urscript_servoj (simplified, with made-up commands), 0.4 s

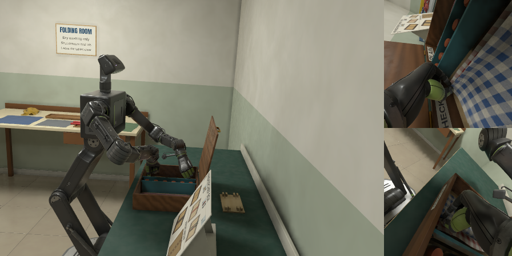R joints 60 44 -94 116 76 -44 -30, 308 -50 43, 1 0 -100, -13 99 0, 0, tips 15 29 124, 18 43 123, 6 45 63, -10 43 56, -22 42 51. L joints 44 17 -61 85 42 -50 -36, 534 -27 44, 46 6 -89, -13 99 0, 0, tips 16 -41 123, 16 -56 124, 6 -45 62, -10 -43 56, -22 -42 51. Torso joints 476. Base. Camera 716 -1806 777, -10 97 -23, 99 12 6
right: servoj([1.0410, 0.7621, -1.6381, 2.0252, 1.3338, -0.7742, -0.5283])
right: rq_move(255)
right: set_thumb([0.015, 0.029, 0.124])
right: set_index([0.018, 0.043, 0.123])
right: set_middle([0.006, 0.045, 0.063])
right: set_ring([-0.010, 0.043, 0.056])
right: set_little([-0.022, 0.042, 0.051])
left: servoj([0.7595, 0.3004, -1.0733, 1.4819, 0.7265, -0.8657, -0.6321])
left: rq_move(255)
left: set_thumb([0.016, -0.041, 0.123])
left: set_index([0.016, -0.056, 0.124])
left: set_middle([0.006, -0.045, 0.062])
left: set_ring([-0.010, -0.043, 0.056])
left: set_little([-0.022, -0.042, 0.051])
set_torso([0.476])
set_base([0.000, 0.000, 0.0000])

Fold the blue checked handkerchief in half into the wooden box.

right: servoj([1.0414, 0.7604, -1.6380, 2.0248, 1.3323, -0.7756, -0.5265])
right: set_thumb([0.016, 0.042, 0.120])
right: set_index([0.019, 0.035, 0.119])
right: set_ring([-0.011, 0.042, 0.056])
left: servoj([0.7588, 0.3049, -1.0724, 1.4841, 0.7298, -0.8641, -0.6348])
left: set_thumb([0.017, -0.048, 0.120])
left: set_index([0.017, -0.049, 0.121])
left: set_middle([0.006, -0.044, 0.063])
left: set_ring([-0.011, -0.042, 0.056])
set_base([0.000, 0.000, -0.0004])
